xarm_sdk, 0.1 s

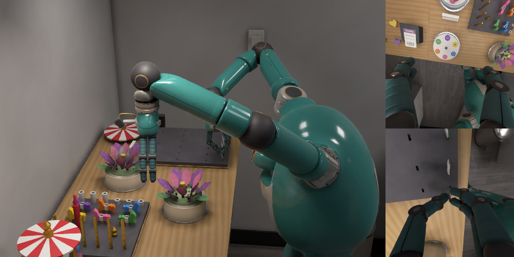R 288 -351 78, -15 1 -99, -98 10 15, 1, tips 0 -10 146, 12 8 147, -12 8 147. L 489 375 440, 0 1 -100, 0 -100 -1, 126, tips 0 75 145, 12 -74 147, -12 -74 147. Base. Camera 344 1600 1148, 2 -89 -45, -100 -2 -2
right.set_servo_cartesian([287.7, -350.8, 77.9, 171.3, -0.4, -95.8])
right.set_gripper_position(9)
right.move_thumb(0.0, -10.2, 145.9)
right.move_index(11.5, 8.3, 147.4)
right.move_middle(-11.5, 8.1, 147.5)
left.set_servo_cartesian([488.7, 374.8, 440.3, -179.5, 0.2, 0.0])
left.set_gripper_position(850)
left.move_thumb(0.0, 75.1, 145.4)
left.move_index(11.5, -74.1, 146.5)
left.move_middle(-11.5, -74.1, 146.5)
base.move(0.0, 0.0, 0.0)

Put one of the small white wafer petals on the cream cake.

right.set_servo_cartesian([287.9, -351.0, 77.5, 171.3, -0.4, -95.8])
right.set_gripper_position(0)
right.move_thumb(0.0, -5.0, 143.1)
right.move_index(11.5, 3.1, 144.9)
right.move_middle(-11.5, 5.4, 145.5)
left.set_servo_cartesian([488.8, 374.7, 440.3, -179.5, 0.2, 0.0])
base.move(0.0, 0.2, 0.0)
